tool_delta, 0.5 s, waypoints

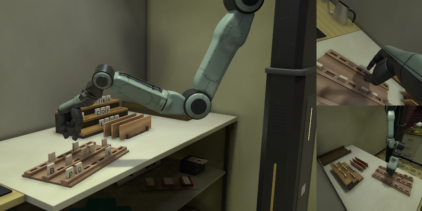R -316 371 1241, -5 100 3, -90 -6 44, 7, tips 19 37 149, 21 75 150, 8 52 90, -13 48 79. Base. Camera 477, 0 20 98, 100 -1 0

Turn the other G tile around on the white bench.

R552460526501500496500t500500500i500500500m500500500r500501499 B500500500
